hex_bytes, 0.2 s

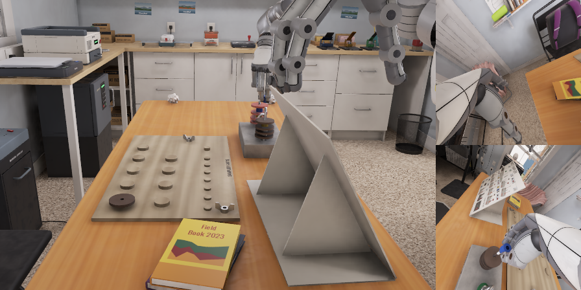R 149 270 1183, 0 100 0, -31 0 -95, 14, tips 16 34 134, 26 65 135, 7 64 135, -11 46 61. L 119 65 392, 0 100 0, 96 0 28, 104, tips 9 10 133, 25 -112 135, 6 -113 135, -11 -113 131. Base. Camera 453, 1 34 94, 100 -2 0

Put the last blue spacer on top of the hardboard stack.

805803875800800800FF2800800800800800800800800800800800800800800800800800800000800800800800800800800800800800800800800800800
